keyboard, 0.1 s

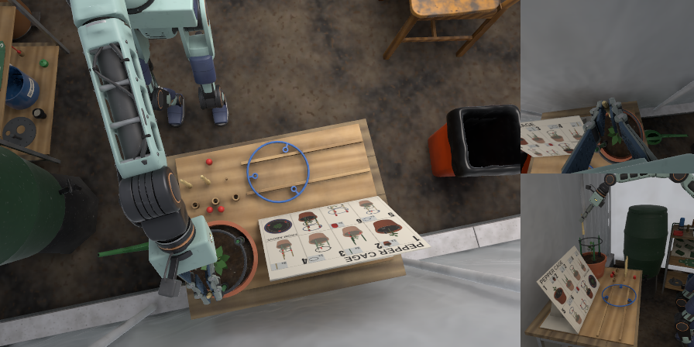R -99 691 -117, 19 78 -60, -95 -1 -31, 11. Base. Camera 1097, 0 99 17, 100 0 0

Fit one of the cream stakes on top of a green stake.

> f5 s4 x9
